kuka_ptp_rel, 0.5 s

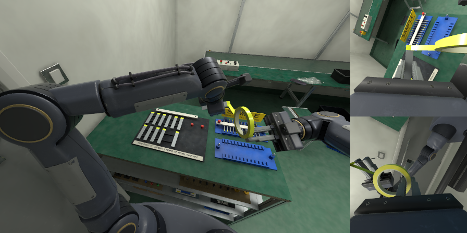R joints 46 13 39 101 48 102 42, 335 -142 323, -32 94 -11, -85 -33 -41, 12. L joints -23 18 32 90 -46 60 -12, 459 -42 326, 59 -25 -77, -79 -33 -51, 19. Torso joints 499. Base. Camera 52 19 636, 69 17 -70, 24 -97 0

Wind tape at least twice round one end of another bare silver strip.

R: PTP_REL {A1 11.53, A2 -1.48, A3 4.02, A4 8.80, A5 -4.81, A6 0.74, A7 -64.35}
R: GRIP(0.0)
L: PTP_REL {A1 0.01, A2 0.03, A3 0.00, A4 -0.06, A5 0.02, A6 0.03, A7 -0.04}
L: GRIP(0.0)
